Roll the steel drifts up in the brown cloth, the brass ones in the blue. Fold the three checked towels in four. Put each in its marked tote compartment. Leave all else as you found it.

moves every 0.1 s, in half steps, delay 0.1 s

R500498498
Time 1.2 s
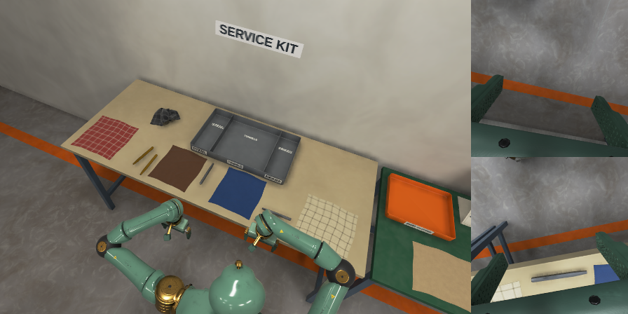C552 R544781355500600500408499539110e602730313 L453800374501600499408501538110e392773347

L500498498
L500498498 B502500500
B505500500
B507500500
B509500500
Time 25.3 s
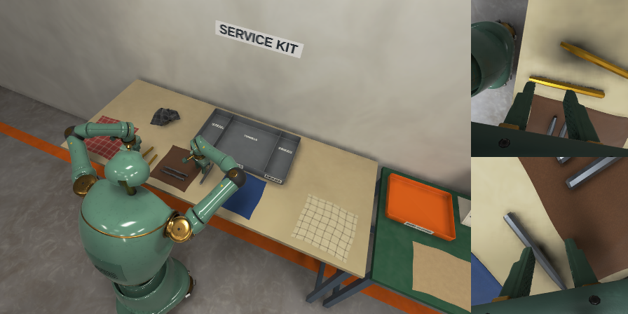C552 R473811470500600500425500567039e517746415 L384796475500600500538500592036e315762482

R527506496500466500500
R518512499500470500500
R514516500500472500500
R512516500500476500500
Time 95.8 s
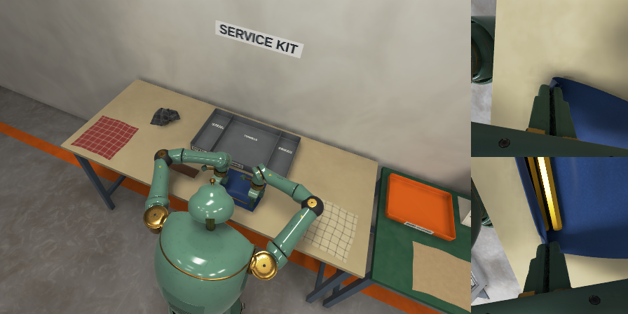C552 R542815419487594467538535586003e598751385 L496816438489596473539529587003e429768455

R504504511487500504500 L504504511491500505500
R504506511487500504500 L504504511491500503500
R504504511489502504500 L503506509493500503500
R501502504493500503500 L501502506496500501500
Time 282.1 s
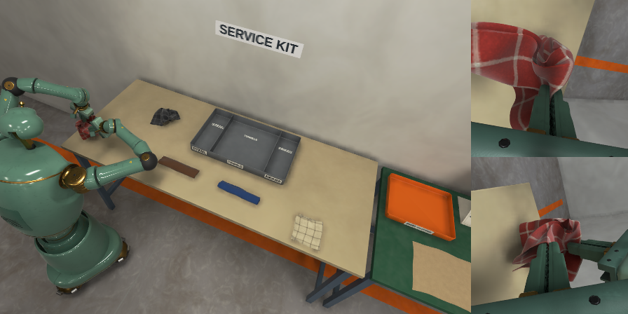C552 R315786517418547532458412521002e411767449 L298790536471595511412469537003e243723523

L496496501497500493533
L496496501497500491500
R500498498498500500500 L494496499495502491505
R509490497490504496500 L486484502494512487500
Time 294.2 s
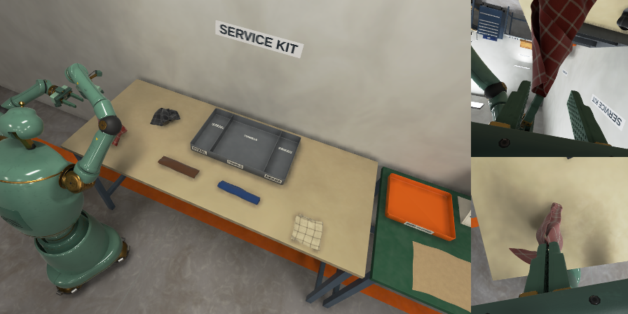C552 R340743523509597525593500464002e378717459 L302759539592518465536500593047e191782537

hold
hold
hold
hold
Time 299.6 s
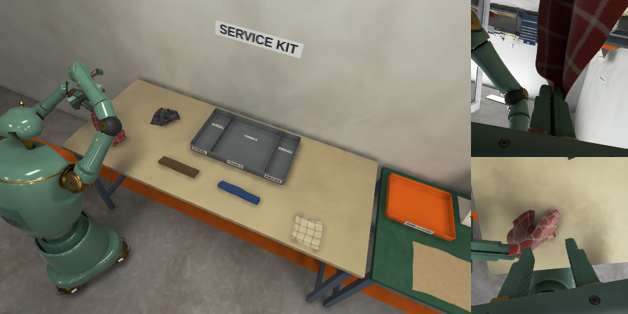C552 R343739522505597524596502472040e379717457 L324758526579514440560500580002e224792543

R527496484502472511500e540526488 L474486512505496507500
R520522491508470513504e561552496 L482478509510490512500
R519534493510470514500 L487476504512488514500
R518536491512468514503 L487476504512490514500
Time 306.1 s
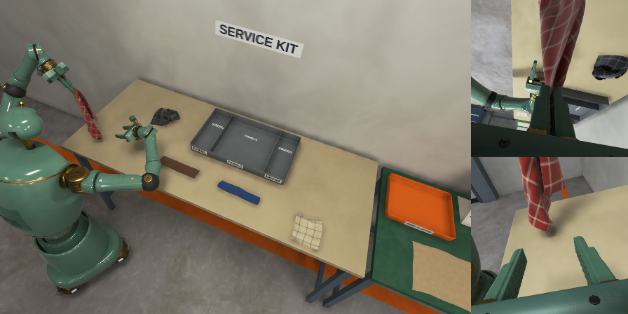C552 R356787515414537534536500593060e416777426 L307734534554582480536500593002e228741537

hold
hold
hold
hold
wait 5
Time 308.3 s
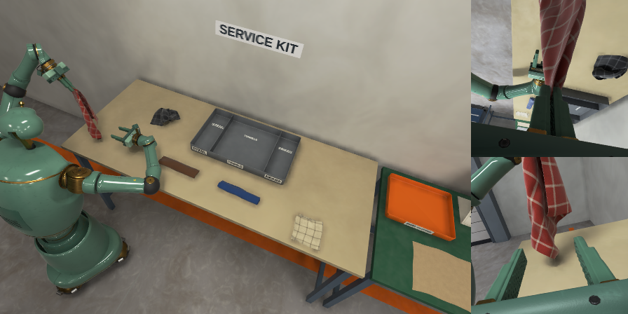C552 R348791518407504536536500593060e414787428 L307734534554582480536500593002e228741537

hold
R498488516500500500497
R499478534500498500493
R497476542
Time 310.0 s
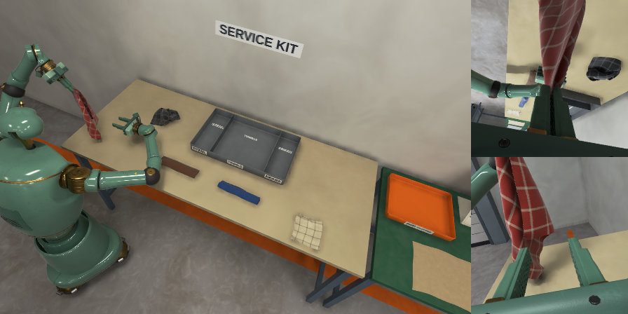C552 R347784532407503536536500593047e412788442 L307733533555582485527500596002e227740537

R494500497 L499500496500478500500
R492500497 L499498496500478500500
R490500496 L497498495500476500500
R493498495500500500496 L497498493500476498500
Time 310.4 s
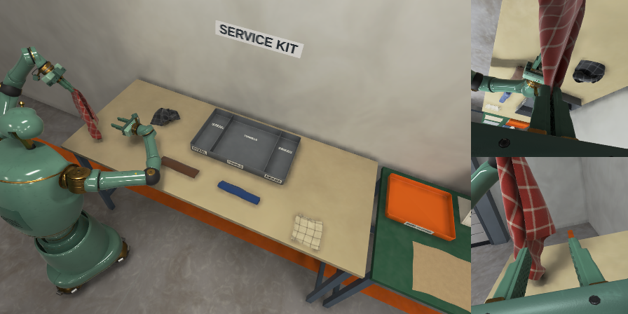C552 R345784531407503536536500593047e412788441 L307734533557582494510500600002e224739536

R493500495 L499498496500478498500
R492500497 L499498496500478500500
R492500497 L499498496500478500500
R493500495500500500497 L497498495500476500500
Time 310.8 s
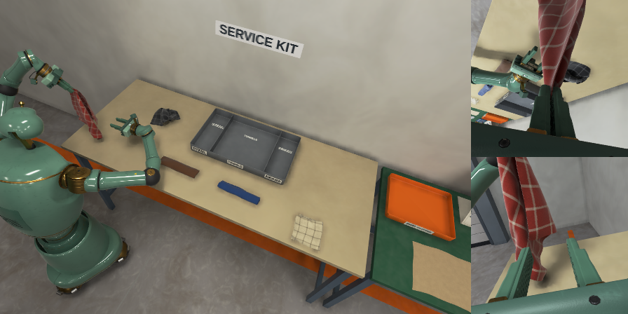C552 R344784531407503536536500593043e412788441 L307734532557582504493500600002e221736535

R493500495e502492500 L497498495500476500500
R492498497 L497498495500478500500
R492498497 L497498495500478500500
R492500497 L497498495500478500500
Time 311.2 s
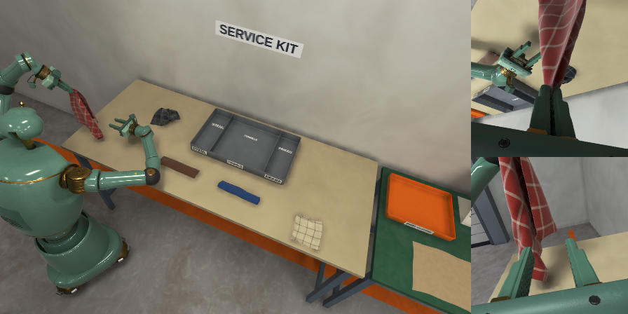C552 R342784530407503536536500593040e413787441 L306734531555582514475500597002e219733533

R493500495 L497498495500476500500
R493500495500500500496 L497498495500476500500
R492500497 L497498495502478500500
R492500497 L497498493502480500500
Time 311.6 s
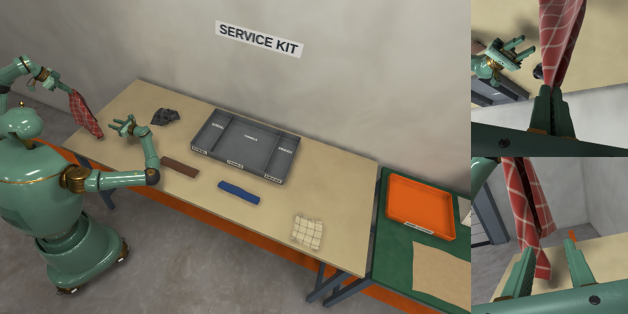C552 R341784529407503536536500593036e413787441 L306734531552582524459500591002e218729530

L499498496500486500500
hold
hold
hold
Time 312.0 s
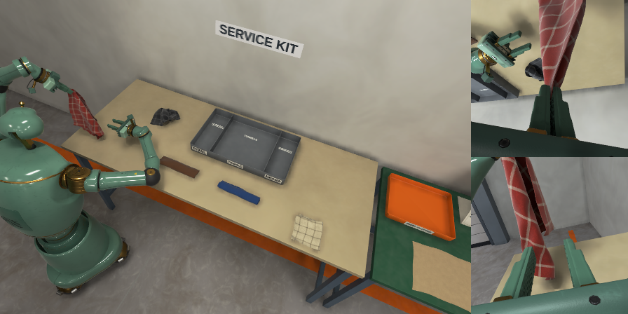C552 R340784529407503536536500593036e413787441 L305734530550582528451500587002e218726528

hold
hold
hold
hold
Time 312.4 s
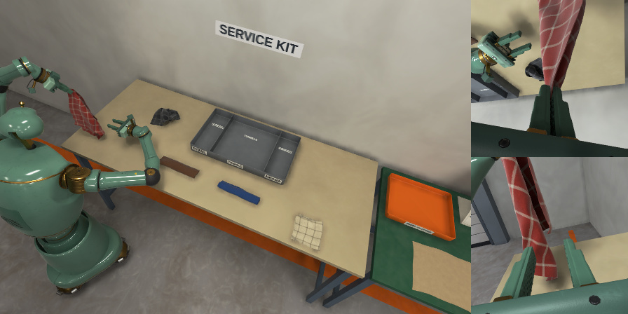C552 R340784529407503536536500593036e413787441 L305734530550582528452500587002e218726528

hold
hold
hold
hold
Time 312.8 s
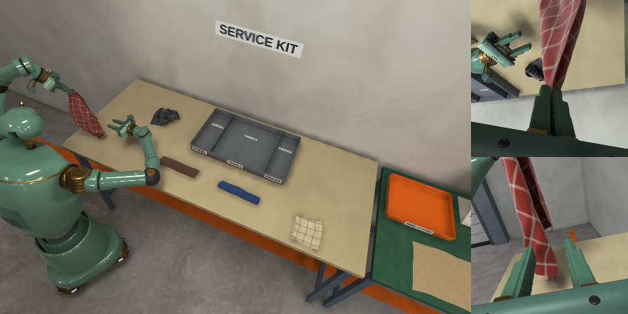C552 R340784529407503536536500593036e413787441 L305734530550582528452500587002e218726528

hold
hold
hold
hold
hold
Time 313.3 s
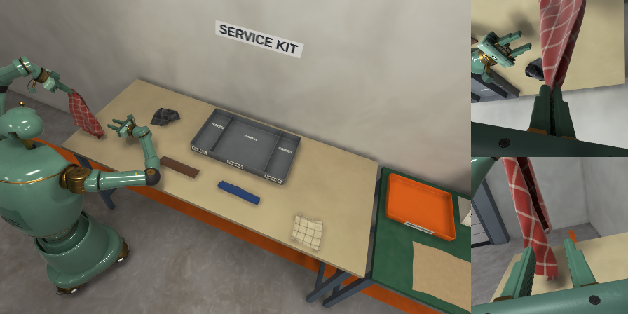C552 R340784529407503536536500593036e413787441 L305734530550582528452500587002e218726528

hold
hold
hold
hold
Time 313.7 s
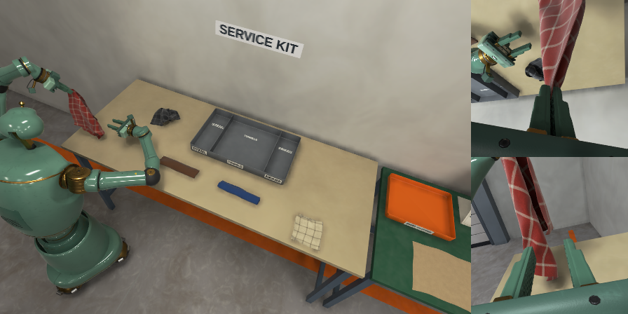C552 R340784529407503536536500593036e413787441 L305734530550582528452500587002e218726528

hold
hold
hold
hold
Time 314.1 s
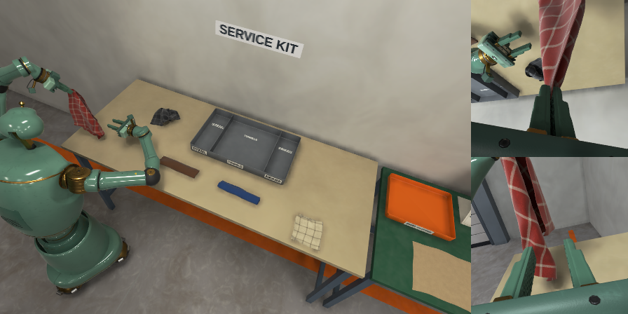C552 R340784529407503536536500593036e413787441 L305734530550582528452500587002e218726528

hold
hold
hold
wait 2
R496498499
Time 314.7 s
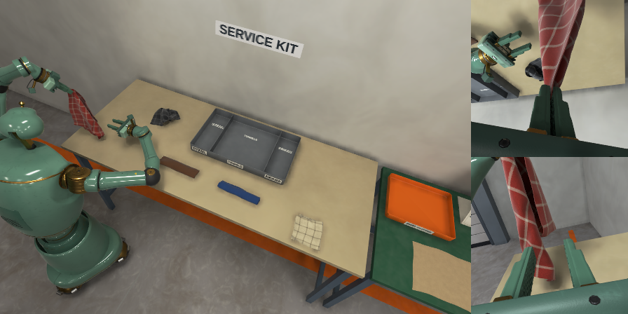C552 R340784529407503536536500593036e413787441 L305734530550582528452500587002e218726528

R484498498500506500500
R472498498500512500500
R468500497500516500500
R468500497500516500500
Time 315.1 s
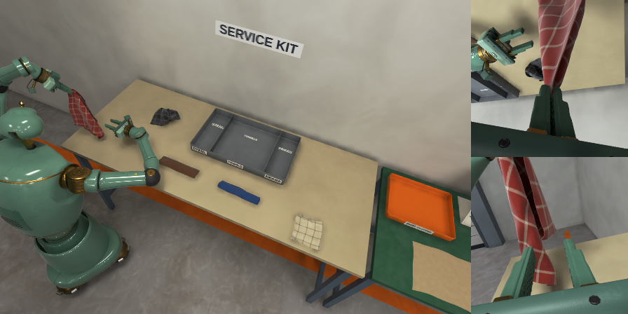C552 R336784529409503542542500591036e413788440 L305733530550582528452500587002e218726528

R468498497500516500500
R470498497500514498500
R480498497
R494498497500502500500
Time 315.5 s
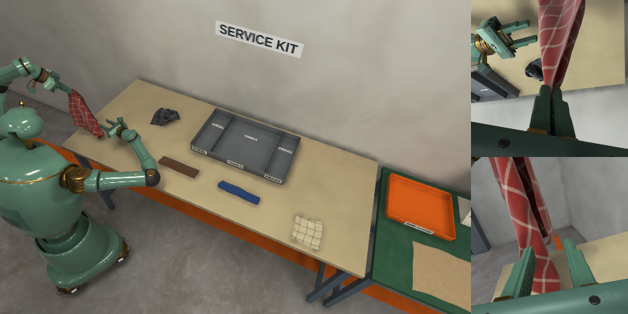C552 R329784529414504551551500586036e413787439 L305734530550582528452500587002e218726528

R498500498
hold
hold
hold
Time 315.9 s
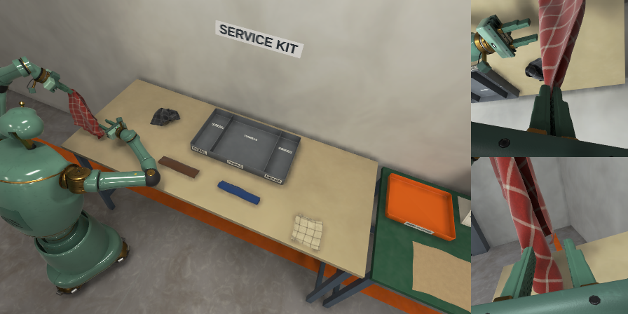C552 R329784529414504551551500586036e413787439 L305734530550582528452500587002e218726528

hold
hold
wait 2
R497500508500500500497
R494502515500500500496
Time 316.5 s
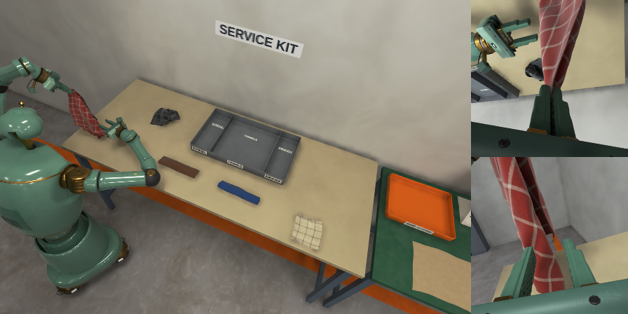C552 R329784529414504551551500586036e413787439 L305734530550582528452500587002e218726528

R491502519
R491500517
R488500512
R487500508
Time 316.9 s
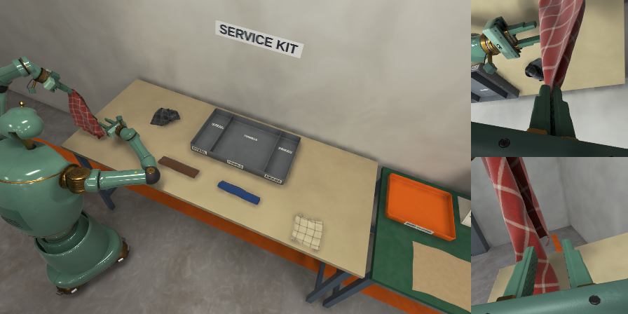C552 R327785532414504551551500586032e412787443 L305734530550582528452500587002e218726528

R487498508
R485498508
R485500508
R485500508
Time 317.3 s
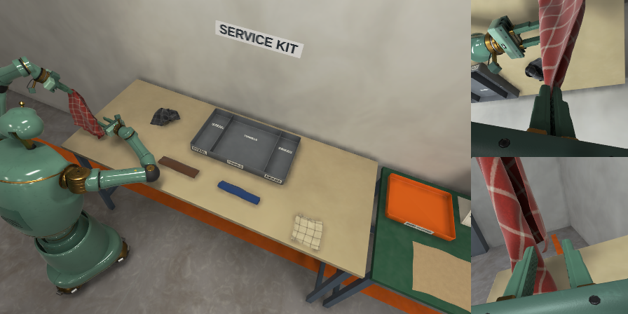C552 R324785534414503551551500586032e411787446 L305734530550582528452500587002e218726528

R485500508
R485500506
R491498503
R496498499
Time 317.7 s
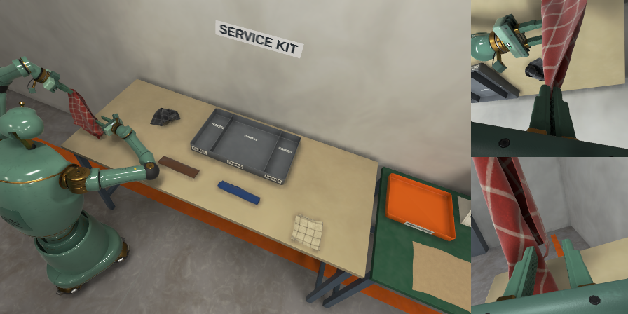C552 R321785536414503551551500586032e410787450 L305734530550582528452500587002e218726528

hold
hold
hold
hold
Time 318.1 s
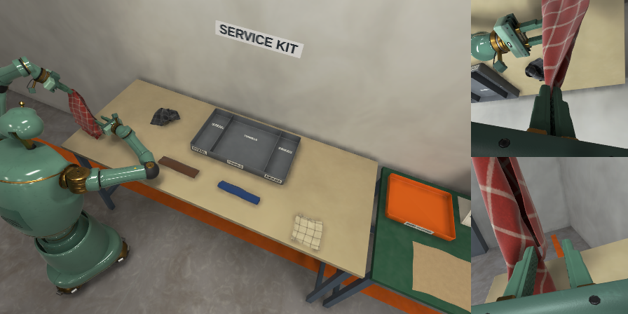C552 R321785537414503551551500586032e410787450 L305734530550582528452500587002e218726528

hold
hold
hold
hold
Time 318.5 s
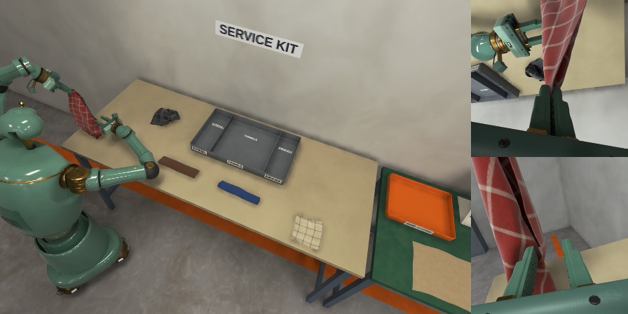C552 R321785537414503551551500586032e410787450 L305734530550582528452500587002e218726528

hold
hold
hold
hold
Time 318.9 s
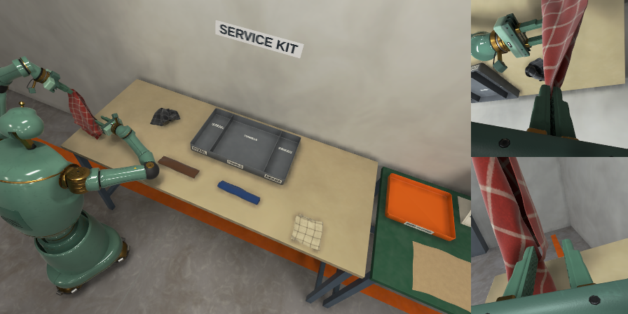C552 R321785537414503551551500586032e410787450 L305734530550582528452500587002e218726528

hold
hold
hold
hold
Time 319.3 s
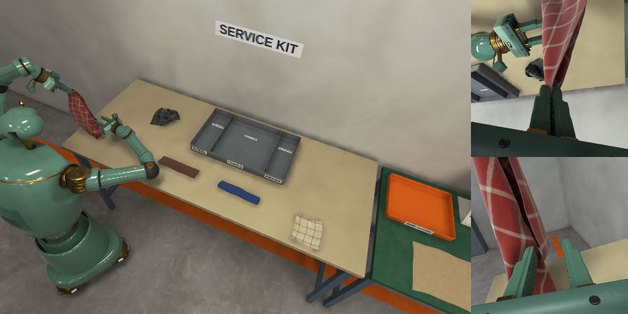C552 R321785537414503551551500586032e410787450 L305734530550582528452500587002e218726528

hold
R493500503
R489500506
R487500508
R487498508
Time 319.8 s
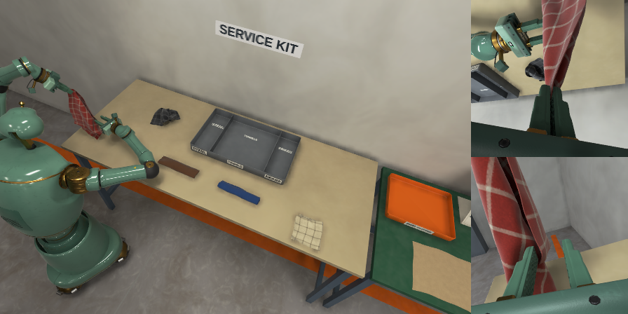C552 R320785537414503551551500586032e409787451 L305734530550582528452500587002e218726528

R487498506
R487500506
hold
hold
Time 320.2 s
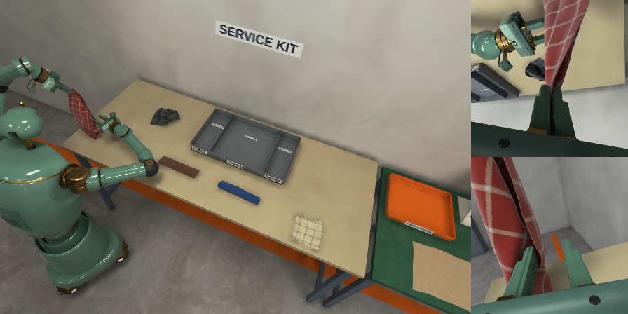C552 R317785539414503551551500586032e408787454 L305733530550582528452500587002e218726528

hold
hold
hold
hold
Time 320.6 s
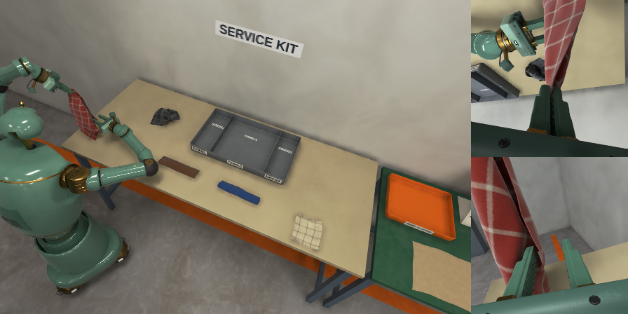C552 R317786539414503551551500586032e408787455 L305734530550582528452500587002e218726528

hold
hold
hold
hold
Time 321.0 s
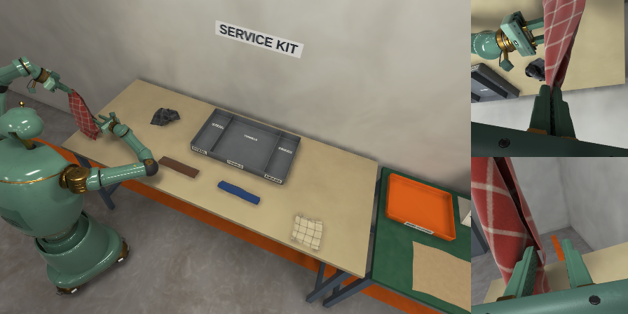C552 R317786539414503551551500586032e408787455 L305734530550582528452500587002e218726528

hold
hold
hold
hold
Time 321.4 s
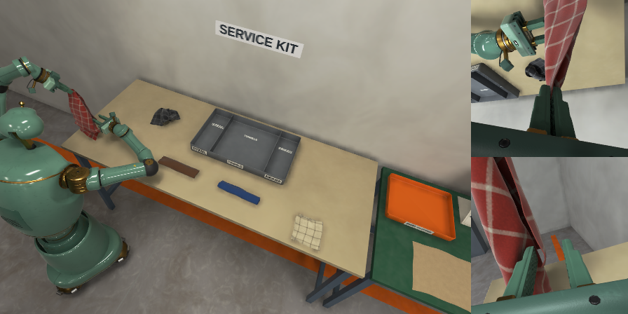C552 R317786539414503551551500586032e408787455 L305734530550582528452500587002e218726528

hold
hold
hold
hold
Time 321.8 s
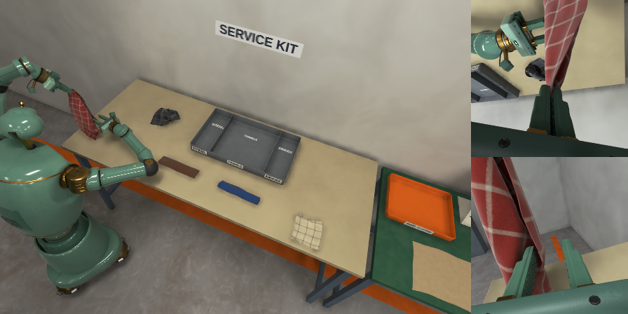C552 R317786539414503551551500586032e408787455 L305734530550582528452500587002e218726528

hold
hold
hold
hold
R496498497500500500489
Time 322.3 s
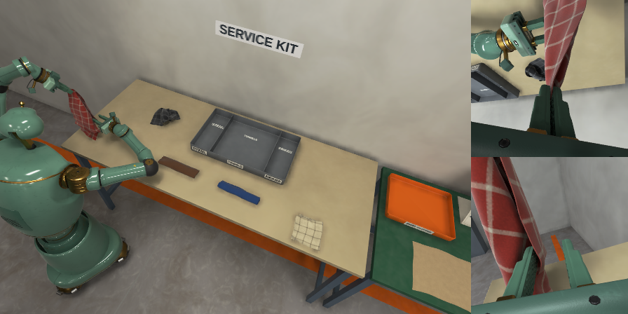C552 R317786539414503551551500586032e408787455 L305734530550582528452500587002e218726528

R495498495500500500479
R495498493
R497500493500500500489
R495500493
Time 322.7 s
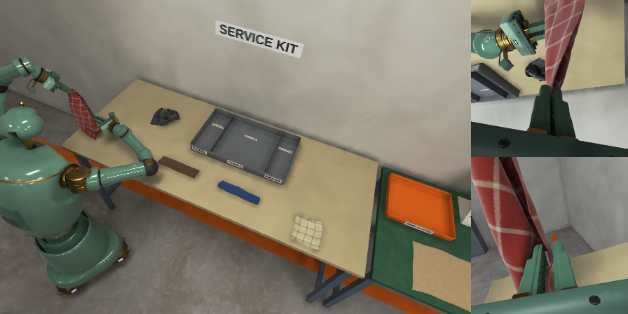C552 R316785539414503551551501586011e408787455 L305734530550582528452500587002e218726528

R495498495
hold
R498498498
hold
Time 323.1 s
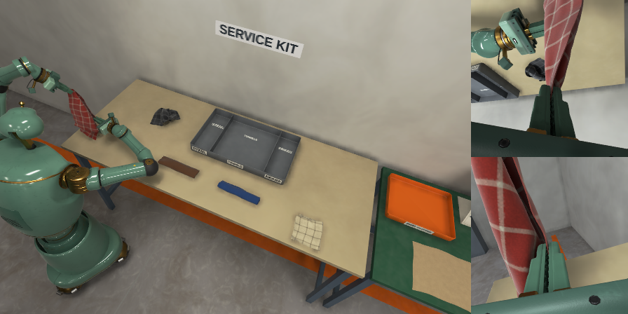C552 R315785538414503551551501586002e408787454 L305734530550582528452500587002e218726528

hold
hold
hold
hold
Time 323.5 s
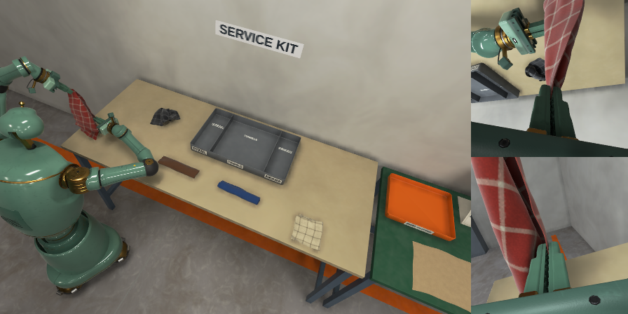C552 R315785538414503551551501586002e408787454 L305734530550582528452500587002e218726528

hold
hold
R520494491495496491500 L493502505500510498500
R541488482489492480500 L488506510501522496500
R548486479483490477500 L486508514501526496500
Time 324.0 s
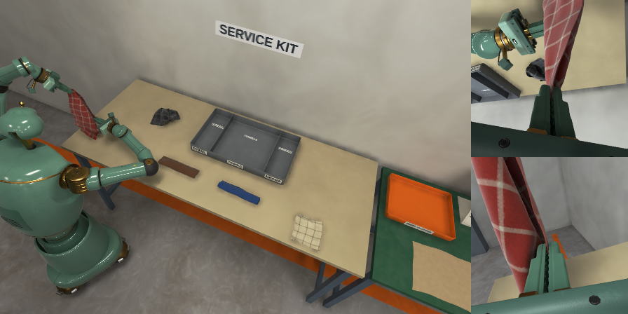C552 R317785537414506550550500586002e409784453 L305734531551582526454500589002e217727529

R548486479483488477500e510432477 L486508514500524498500
R550484480483488477500 L488508512500524498500
R550484480483490477500 L488508512503526496500
R550486480483490477500 L486508512501526496500
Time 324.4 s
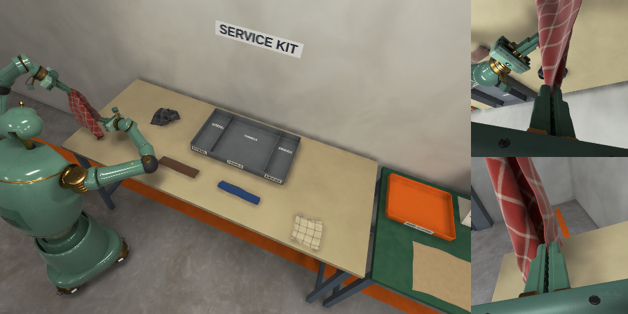C552 R327782533413526542544503590002e412770448 L302736534557580516472500596002e214735533

R548484479486488475500 L486508512500524498500
R537474482488492472500 L486508512503524496500
R527464486493496467500 L486510512505524495500
R520458489496496463500 L484512514505524497500
